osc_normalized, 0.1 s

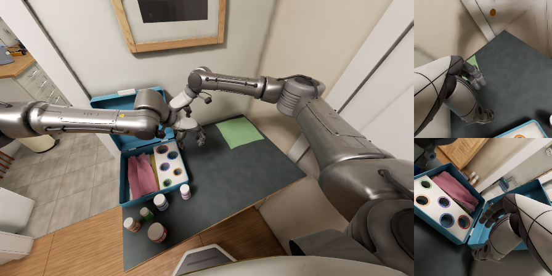R 687 5 232, 21 6 -98, -20 98 1, 53, tips 13 17 134, 25 86 135, 6 85 135, -11 86 131. L 518 -30 231, 0 0 -100, -21 98 0, 53, tips 13 -16 134, 25 -86 135, 7 -86 135, -12 -86 131. Base. Head -12 46. Camera 136 -16 661, 68 -14 -72, -20 -98 0

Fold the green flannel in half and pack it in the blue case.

[0.032, -0.109, 0.003, -0.003, 0.005, -0.013, -0.02, 0.000, 0.000, 0.000, 0.000, 0.000, 0.000, 0.000, 0.000, 0.000, 0.000, 0.000, 0.000, 0.028, -0.103, 0.005, -0.004, 0.007, -0.006, -0.03, 0.000, 0.000, 0.000, 0.000, 0.000, 0.000, 0.000, 0.000, 0.000, 0.000, 0.000, 0.000, 0.000, 0.000, 0.000, 0.000, 0.000]
